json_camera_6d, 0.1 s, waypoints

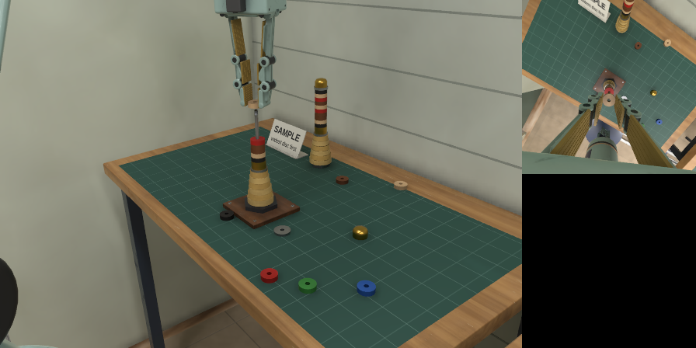R -12 -166 1000, 4 91 42, 86 18 -48, 30. Camera 1343, -4 -91 -42
{"arm": {"position": [-0.012, -0.166, 1.000], "rotation": [0.506, -0.383, 0.773, 0.861, 0.178, -0.476], "gripper": 0.030}}

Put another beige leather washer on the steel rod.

{"arm": {"position": [-0.012, -0.162, 1.003], "rotation": [0.507, -0.381, 0.773, 0.861, 0.179, -0.477], "gripper": 0.019}}
